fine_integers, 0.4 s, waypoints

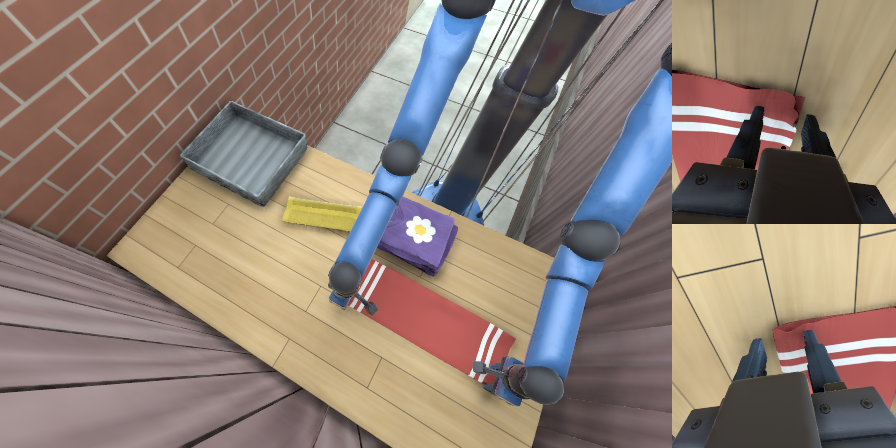R 663 -190 34, 0 0 -100, -100 1 0, 45. L 660 261 35, 0 0 -100, 100 0 0, 45. Base. Camera 827 -95 977, -35 -23 -91, -50 87 -3
66291,-18988,3402,-22150,22275,16,4453,66046,26070,3456,-22207,-22202,-21,4473,0,0,0

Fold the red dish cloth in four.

65556,-16850,8480,-24403,19770,-285,4053,65954,26062,6040,-24350,-19910,49,3973,-14,0,0
